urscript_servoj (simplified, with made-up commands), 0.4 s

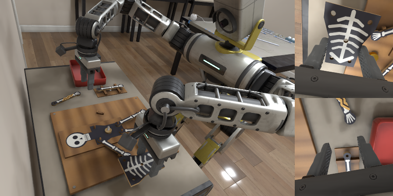R joints 121 45 -124 92 -69 79 40, 480 -258 52, 1 0 -100, -2 -100 0, 48. L joints 113 28 -111 81 112 -84 39, 506 144 71, -1 -1 -100, -16 -99 1, 55. Torso joints 236. Base. Camera 746 327 483, -58 -56 -59, -77 61 18
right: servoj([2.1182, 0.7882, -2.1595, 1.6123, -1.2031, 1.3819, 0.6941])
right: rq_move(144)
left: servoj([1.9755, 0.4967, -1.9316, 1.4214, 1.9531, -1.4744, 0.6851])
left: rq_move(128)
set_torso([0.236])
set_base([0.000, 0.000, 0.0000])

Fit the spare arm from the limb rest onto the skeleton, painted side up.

right: servoj([2.2412, 0.9315, -2.1702, 1.9246, -1.2214, 1.4169, 1.0008])
left: servoj([1.9757, 0.4962, -1.9317, 1.4206, 1.9526, -1.4747, 0.6849])
left: rq_move(151)
set_base([0.000, 0.000, -0.0001])
